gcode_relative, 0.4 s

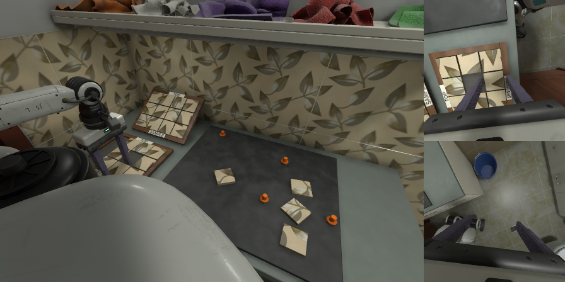R 419 -336 219, 0 0 -100, 0 -100 0, 128. L 107 606 29, 0 0 -100, -86 -51 0, 70. Base. Head 56 38. Camera 118 72 476, 44 65 -62, 83 -56 0

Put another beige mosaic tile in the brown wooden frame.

T2 G91 G1 X15.2 Y-17.5 Z27.8 A0.0 B0.0 C2.4 S70.3
